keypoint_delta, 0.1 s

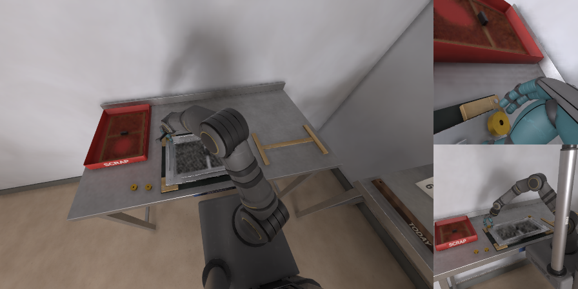R -251 593 468, 0 100 0, -65 0 76, 48, tips 13 9 104, 20 70 105, 6 70 105. Base. Head -12 54. Camera 629, 0 81 58, 100 0 0

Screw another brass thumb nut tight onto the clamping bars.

R499503499508499522496499479t500505500i500495500m500495500 B500500500 E500500
